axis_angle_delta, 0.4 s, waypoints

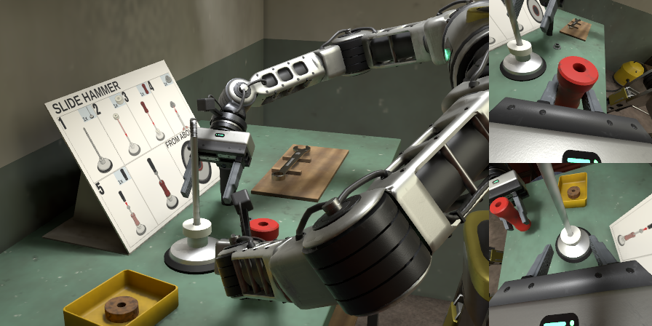R 494 -52 106, 8 76 -64, 99 -10 1, 69. L 362 78 72, 8 -93 -36, -100 -8 0, 39. Base. Camera 176 963 546, 22 -91 -34, -97 -24 -1

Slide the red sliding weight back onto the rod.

right position: -0.1 -1.1 0.9; rotation: 0.01 0.82 0.57 0.3
left position: 4.6 -2.9 13.2; rotation: 1.00 0.06 -0.01 17.2; gripper: 2.6
base: 0.0 0.0 0.0
